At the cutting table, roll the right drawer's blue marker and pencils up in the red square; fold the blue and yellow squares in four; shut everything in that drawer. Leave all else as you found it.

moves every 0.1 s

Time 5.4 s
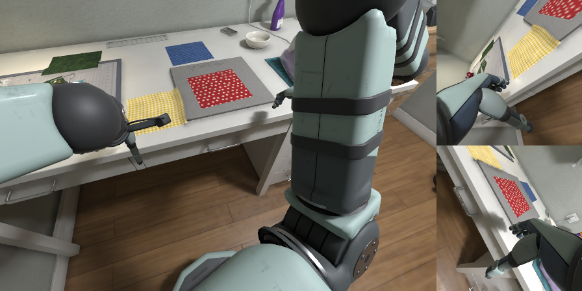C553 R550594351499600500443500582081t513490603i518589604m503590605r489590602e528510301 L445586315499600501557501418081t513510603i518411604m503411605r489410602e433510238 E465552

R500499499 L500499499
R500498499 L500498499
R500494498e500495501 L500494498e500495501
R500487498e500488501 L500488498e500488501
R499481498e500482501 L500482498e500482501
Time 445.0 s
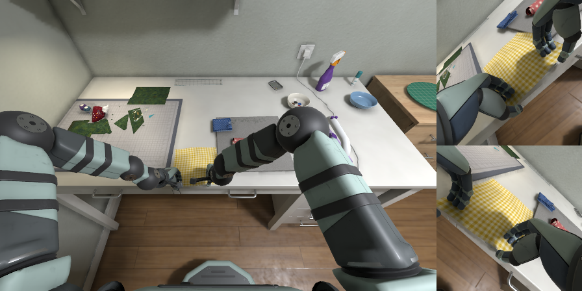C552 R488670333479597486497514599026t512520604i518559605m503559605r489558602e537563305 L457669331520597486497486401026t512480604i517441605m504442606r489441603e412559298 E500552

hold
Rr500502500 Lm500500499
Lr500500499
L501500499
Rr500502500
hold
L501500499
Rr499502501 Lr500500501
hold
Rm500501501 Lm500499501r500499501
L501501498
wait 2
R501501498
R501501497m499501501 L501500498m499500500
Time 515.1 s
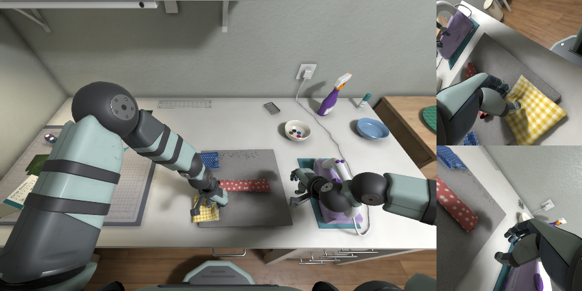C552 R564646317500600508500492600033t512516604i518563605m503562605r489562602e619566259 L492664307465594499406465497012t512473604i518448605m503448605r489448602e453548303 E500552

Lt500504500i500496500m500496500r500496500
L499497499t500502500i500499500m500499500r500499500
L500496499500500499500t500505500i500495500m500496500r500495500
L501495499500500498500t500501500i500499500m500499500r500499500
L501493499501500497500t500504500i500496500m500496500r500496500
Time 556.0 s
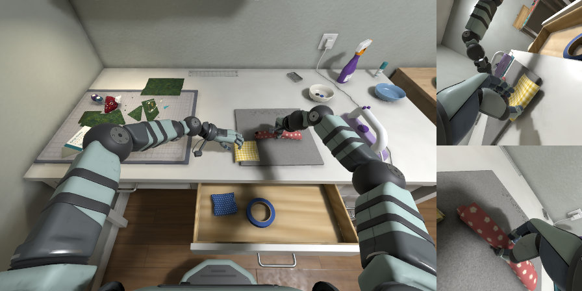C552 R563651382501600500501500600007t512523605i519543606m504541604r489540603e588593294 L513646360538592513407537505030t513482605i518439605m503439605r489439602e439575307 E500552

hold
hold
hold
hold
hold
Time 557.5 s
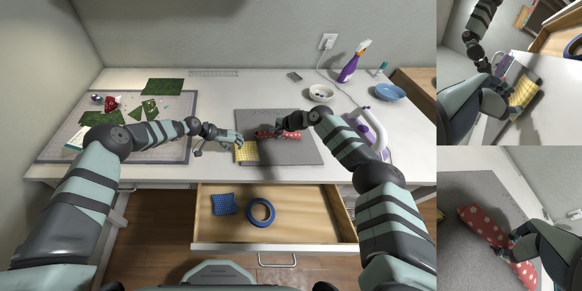C552 R563651382501600500501500600007t512523605i519543606m504541604r489540603e588593294 L513646360538592513407537505030t513482605i518439605m503439605r489439602e439575307 E500552

hold
hold
hold
hold
hold
hold
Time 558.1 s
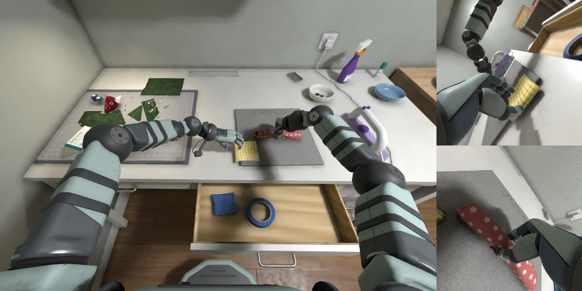C552 R563651382501600500501500600007t512523605i519543606m504541604r489540603e588593294 L513646360538592513407537505030t513482605i518439605m503439605r489439602e439575307 E500552

hold
hold
hold
hold
hold
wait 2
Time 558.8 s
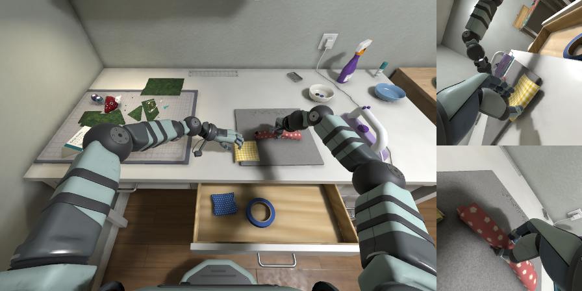C552 R563651382501600500501500600007t512523605i519543606m504541604r489540603e588593294 L513646360538592513407537505030t513482605i518439605m503439605r489439602e439575307 E500552

hold
hold
hold
hold
hold
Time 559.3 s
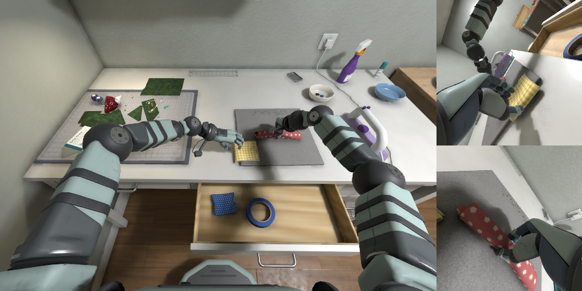C552 R563651382501600500501500600007t512523605i519543606m504541604r489540603e588593294 L513646360538592513407537505030t513482605i518439605m503439605r489439602e439575307 E500552

hold
hold
hold
hold
hold
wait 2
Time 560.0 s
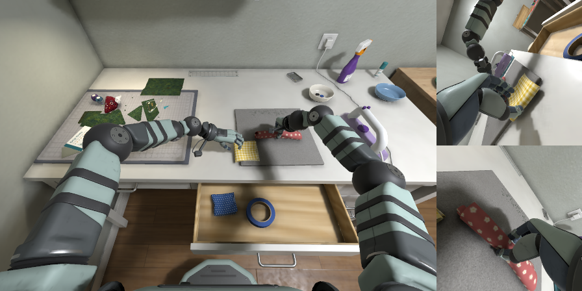C552 R563651382501600500501500600007t512523605i519543606m504541604r489540603e588593294 L513646360538592513407537505030t513482605i518439605m503439605r489439602e439575307 E500552

hold
hold
hold
hold
hold
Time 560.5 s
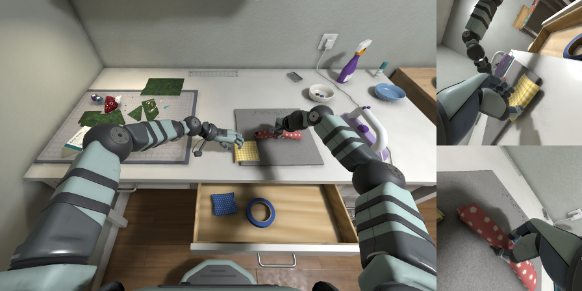C552 R563651382501600500501500600007t512523605i519543606m504541604r489540603e588593294 L513646360538592513407537505030t513482605i518439605m503439605r489439602e439575307 E500552

hold
hold
hold
hold
hold
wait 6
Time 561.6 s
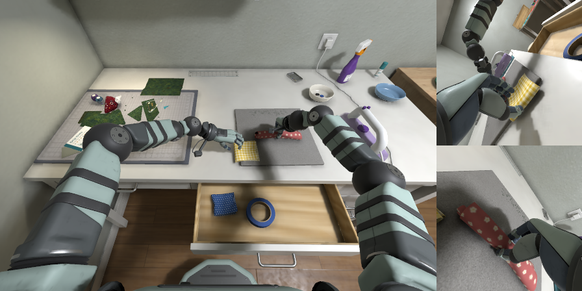C552 R563651382501600500501500600007t512523605i519543606m504541604r489540603e588593294 L513646360538592513407537505030t513482605i518439605m503439605r489439602e439575307 E500552

hold
hold
hold
hold
hold
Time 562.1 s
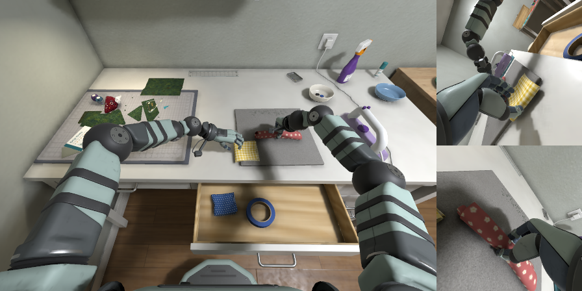C552 R563651382501600500501500600007t512523605i519543606m504541604r489540603e588593294 L513646360538592513407537505030t513482605i518439605m503439605r489439602e439575307 E500552

hold
hold
hold
hold
hold
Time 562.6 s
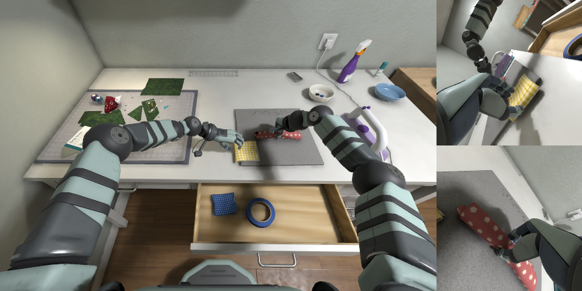C552 R563651382501600500501500600007t512523605i519543606m504541604r489540603e588593294 L513646360538592513407537505030t513482605i518439605m503439605r489439602e439575307 E500552

hold
hold
hold
hold
hold
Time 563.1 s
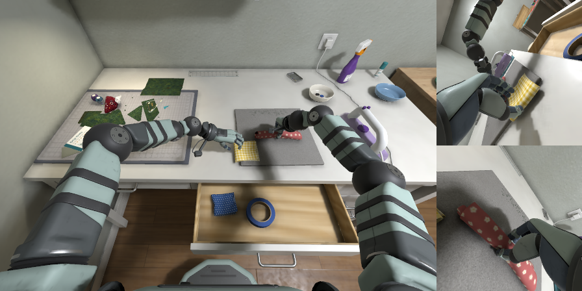C552 R563651382501600500501500600007t512523605i519543606m504541604r489540603e588593294 L513646360538592513407537505030t513482605i518439605m503439605r489439602e439575307 E500552

hold
hold
hold
hold
hold
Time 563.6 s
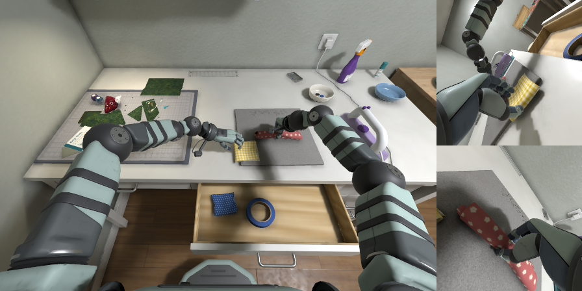C552 R563651382501600500501500600007t512523605i519543606m504541604r489540603e588593294 L513646360538592513407537505030t513482605i518439605m503439605r489439602e439575307 E500552

hold
hold
hold
hold
hold
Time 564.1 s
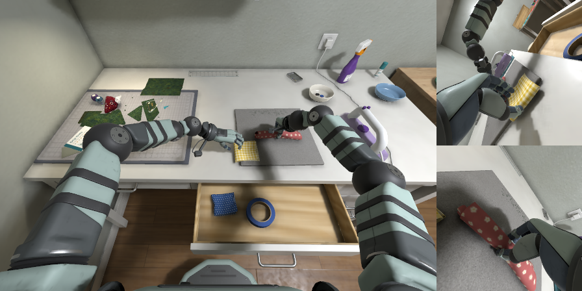C552 R563651382501600500501500600007t512523605i519543606m504541604r489540603e588593294 L513646360538592513407537505030t513482605i518439605m503439605r489439602e439575307 E500552

hold
hold
R500499498 L500501499
R500497498 L500502499
R499496499 L500502499499500500500
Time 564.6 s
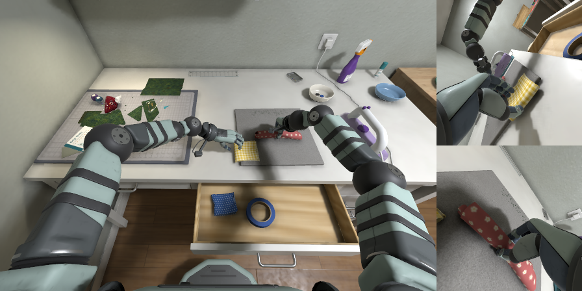C552 R563651382501600500501500600006t512523605i519543606m504541604r489540603e588593293 L513647360538592513407537505030t513482605i518439605m503439605r489439602e440576307 E500552

R499494499 L500503499
R499492499 L501504499499500500500
R499491499 L501504499499500500500
R499491498 L500504499499500500500
R500492498 L500505498499500500500
